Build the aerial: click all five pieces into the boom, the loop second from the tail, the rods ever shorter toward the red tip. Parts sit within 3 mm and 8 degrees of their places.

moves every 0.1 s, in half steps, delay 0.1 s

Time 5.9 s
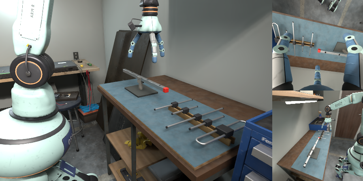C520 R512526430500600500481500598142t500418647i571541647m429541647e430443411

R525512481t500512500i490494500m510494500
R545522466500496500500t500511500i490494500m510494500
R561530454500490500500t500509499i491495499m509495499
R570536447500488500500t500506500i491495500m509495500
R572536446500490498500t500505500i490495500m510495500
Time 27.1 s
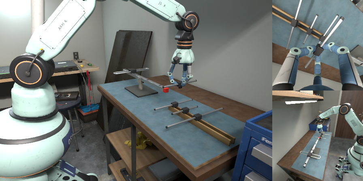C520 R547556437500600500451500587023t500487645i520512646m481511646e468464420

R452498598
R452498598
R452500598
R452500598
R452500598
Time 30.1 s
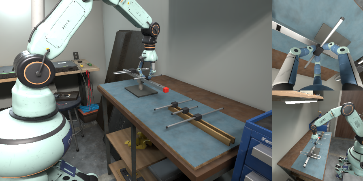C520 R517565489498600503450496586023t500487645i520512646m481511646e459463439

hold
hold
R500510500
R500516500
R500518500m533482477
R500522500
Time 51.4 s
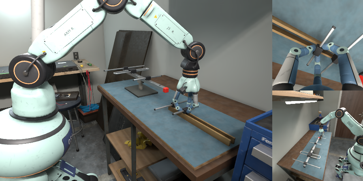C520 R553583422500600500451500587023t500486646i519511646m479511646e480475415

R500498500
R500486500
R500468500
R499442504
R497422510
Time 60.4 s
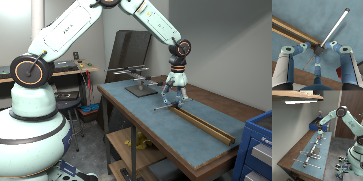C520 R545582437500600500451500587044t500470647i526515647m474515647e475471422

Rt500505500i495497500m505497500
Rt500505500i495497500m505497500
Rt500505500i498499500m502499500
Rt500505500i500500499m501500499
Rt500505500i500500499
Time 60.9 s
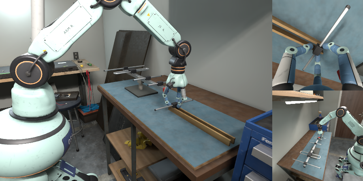C520 R545583437500600500451500587032t500477647i521512647m478512647e475471422

Rt500505500
Rt500505500
Rt500505500
Rt500501500i498500500
Rt500510494i485492493m515491493
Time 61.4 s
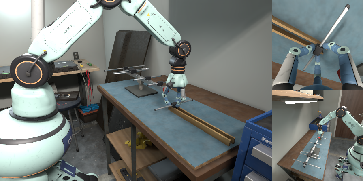C520 R545583437500600500451500587028t500484647i522513647m478513647e475471422

Rt500519488i473484484m527484484
Rt500526483i466480475m534480475
Rm533481476
R500498500t500524485i467482477
R500484500
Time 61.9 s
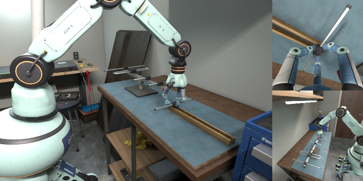C520 R545583437500600500451500587023t500487645i520511645m480511645e475471422

R500464500
R500436500
R498412500
R498400502
R497400510
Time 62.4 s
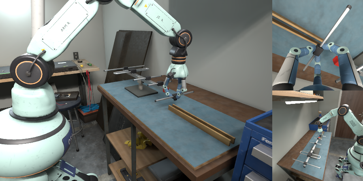C520 R545570437501600500451500587023t500487645i520511646m480511645e470466421

R485422536
R471450565
R460476585
R454492595
R452500594502502500500
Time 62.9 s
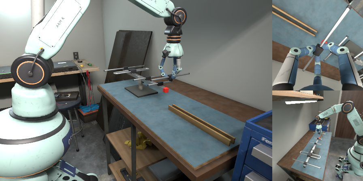C520 R539552450501600500451501587023t500487645i520511645m480511645e462460424

R454500595
R454500595m533483477
R454500595
R452500596
R452500594500502500500
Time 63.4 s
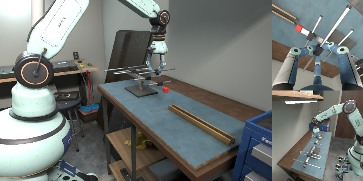C520 R526552476501600500451500587023t500487645i520511646m480511646e458459432

R454500595
R454502595
R454502595
R455504593
R460510581
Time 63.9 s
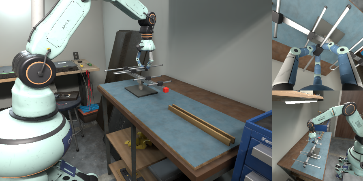C520 R513552501501600499452501588023t500487645i520511646m480511646e455462443

R466520566
R478522543
R488518525502502500500
R494510511
R499504504502500500500
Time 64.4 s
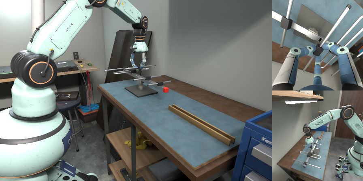C520 R506556517501600500453501588023t500487645i520511646m480511646e455467452

hold
hold
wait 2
Rt500523486i466483477m534482477
hold
hold
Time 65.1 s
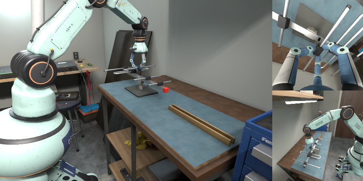C520 R506557517501600500453500588023t500487645i520511646m480511646e455467452

R495506495
R491512493500498500500
R487516490
R487518490
R491516491
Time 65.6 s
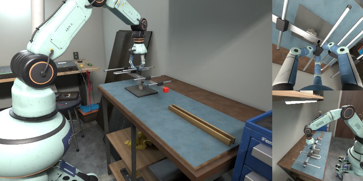C520 R504559516501600501452500588023t500487645i520511646m480511646e454466452

R495514495
R498512498
R500510500
R500510500
R500512500
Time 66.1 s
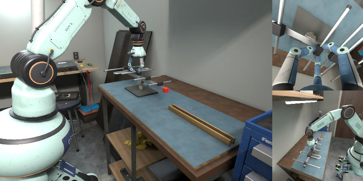C520 R503563514501600500452500588023t500487645i520511646m480511646e454466451

R500514500
R500512500i466483476m534483476
R500508500
hold
hold
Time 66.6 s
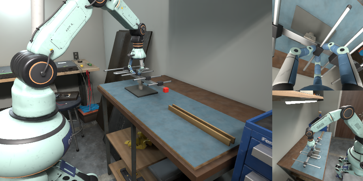C520 R503565514501600501452500588023t500487645i520511645m480512645e455467452

R500510500
R500516500
R500518500
R500522500
Rt500523485i468481478m532481478
hold
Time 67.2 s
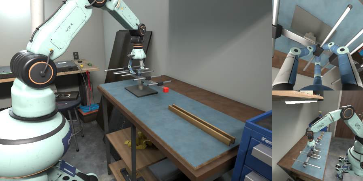C520 R503566514501600501452499588023t500487645i520511645m481512645e455467452

R500512500
R500502500
R500498500
R500496500
R500494500
hold
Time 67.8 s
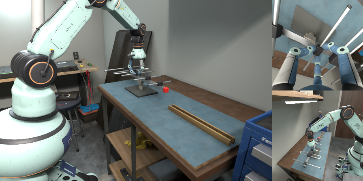C520 R503565515501600500452500588023t500487645i520511645m480511645e455467452

hold
R500498500t500513493i482490491m518490491
R500500500t500501500i499500500m501500500
Rt500498500i502501500m498501500
Rt500496500i503502500m497502500
Rt500489500i505503500m495503500
Rt500487500i506503500m494503500
Rt500491501i504503501m496502501
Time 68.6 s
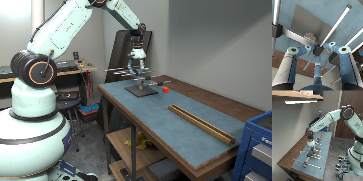C520 R503565515501600501452500588035t500479645i524514646m476514646e455467452

Ri499500501m501499501
R500498500m502499500
R500486500i497498500
R500468500
R498442500
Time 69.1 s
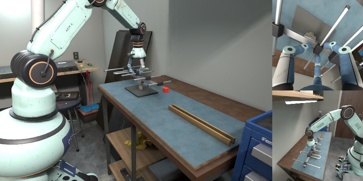C520 R503563515501600501452500588040t500473646i525514647m475514646e454467452

R494420497
R479412489500498500500
R459418478
R440432467
R431448462
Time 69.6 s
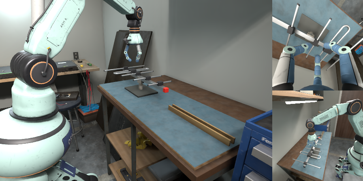C520 R496542511501600501451500587040t500473646i524514647m476514646e448459445

R435458462498500502500
R446468468
R461478478
R475486488
R489494494
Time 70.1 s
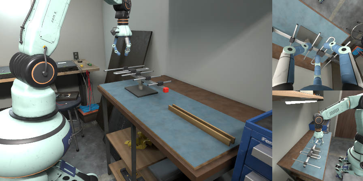C520 R482533503501600500451500587040t500473646i524514647m476514646e437449433

R496500497500500502500
hold
hold
hold
hold
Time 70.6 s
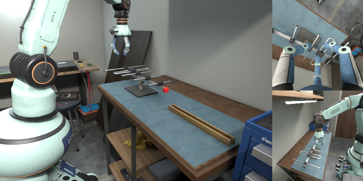C520 R481533502500600500451500587040t500473646i524514647m476514646e437449432

hold
hold
hold
hold
hold
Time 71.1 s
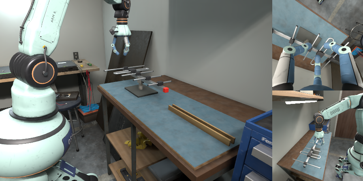C520 R481533502500600500451500587040t500473646i524514647m476514646e437449432

done
